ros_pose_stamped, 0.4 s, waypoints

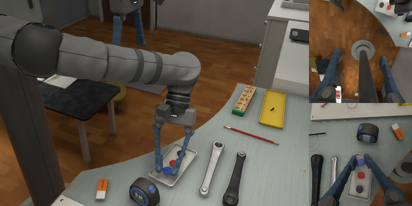R 616 -57 41, 10 -49 -87, -98 -20 0, 23. L 397 124 251, 0 0 -100, 0 -100 0, 124. Camera 815 -520 588, -38 73 -56, 89 47 1
right_pose: {position: {x: 0.6161, y: -0.0568, z: 0.0412}, orientation: {x: 0.748, y: -0.611, z: 0.202, w: 0.163}}
right_gripper: {position: 0.0225}
left_pose: {position: {x: 0.3969, y: 0.1238, z: 0.2512}, orientation: {x: 1.000, y: 0.001, z: 0.000, w: 0.001}}
left_gripper: {position: 0.1240}

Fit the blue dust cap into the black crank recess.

right_pose: {position: {x: 0.6695, y: -0.0560, z: 0.0722}, orientation: {x: 0.871, y: -0.418, z: 0.234, w: 0.112}}
right_gripper: {position: 0.0170}
